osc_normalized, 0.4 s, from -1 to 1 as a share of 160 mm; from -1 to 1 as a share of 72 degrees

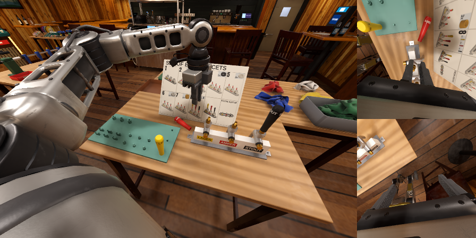R 377 -282 310, 0 0 -100, 0 -100 0, 110. L 469 210 203, 4 -6 -100, 100 -5 4, 17. Base. Head 34 42. Camera 109 47 455, 61 42 -67, 57 -82 0

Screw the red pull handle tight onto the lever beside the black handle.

[0.000, 0.000, 0.000, 0.000, 0.000, 0.000, -1.00, 0.065, 0.325, -0.435, -0.094, -0.054, -0.072, 0.42, 0.000, 0.000, 0.000, 0.000, 0.000]
